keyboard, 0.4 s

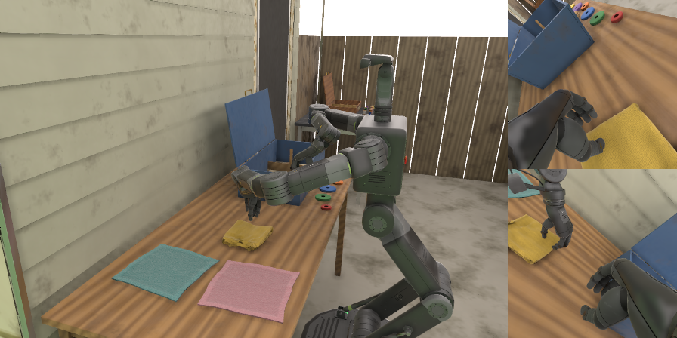R 215 574 1641, 0 100 1, -94 0 33, 29, tips 15 25 124, 21 69 125, 4 69 125, -13 70 122, -28 72 109. L 3 724 1549, -4 99 -9, -38 -10 -92, 36, tips 15 -21 124, 21 -72 125, 4 -73 125, -13 -73 122, -28 -75 110. Base. Camera 1572, 0 31 95, 100 -1 0

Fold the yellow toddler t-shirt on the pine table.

L> f1 w1
